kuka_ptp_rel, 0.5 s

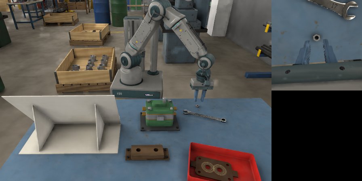R joints -54 28 6 107 -5 45 56, 315 414 53, 0 -1 -100, 11 -99 1, 26. Torso joints 451. Base. Camera 1234 164 635, -86 -10 -51, -11 99 -1

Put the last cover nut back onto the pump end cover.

PTP_REL {A1 -0.24, A2 2.94, A3 -0.38, A4 1.04, A5 -0.49, A6 -3.96, A7 0.34}
